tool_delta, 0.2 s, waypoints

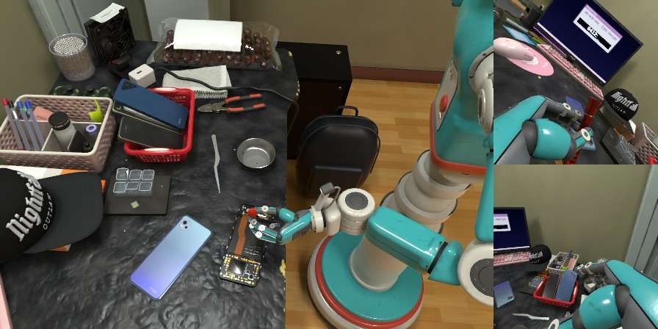R 65 288 687, -17 61 -77, -98 -5 17, 63, tips 10 -8 81, 14 69 82, 3 70 83, -8 70 80, -19 69 68. L 26 542 307, -88 0 47, 46 -19 87, 6, tips 13 -26 81, 13 -43 84, 2 -41 84, -8 -38 80, -14 -26 40. Camera 632, 2 80 60, 100 -2 0

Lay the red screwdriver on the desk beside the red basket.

R500500500500500500500 L500500500500500500494t498487494i500511497m500506498r500501500l501500500
